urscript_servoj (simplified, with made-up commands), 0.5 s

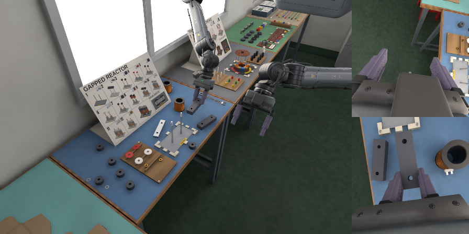R joints 8 67 -67 111 -3 -42 -98, 341 -322 75, 46 2 -89, 3 -100 0, 34. L joints 34 16 -68 94 19 -75 51, 563 0 237, 71 0 -71, 0 -100 0, 94. Torso joints 607. Base. Camera 1183 131 799, -61 -44 -66, -57 82 -1
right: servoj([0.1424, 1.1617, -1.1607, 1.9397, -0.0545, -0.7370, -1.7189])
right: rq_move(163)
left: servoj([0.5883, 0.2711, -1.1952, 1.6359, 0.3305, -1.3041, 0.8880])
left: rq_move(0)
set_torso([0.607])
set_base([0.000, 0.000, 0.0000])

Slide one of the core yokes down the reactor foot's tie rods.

right: servoj([0.3605, 1.2020, -1.0055, 2.0742, -0.5906, -0.8023, -1.3454])
right: rq_move(190)
left: servoj([0.5885, 0.2707, -1.1953, 1.6343, 0.3305, -1.3035, 0.8881])
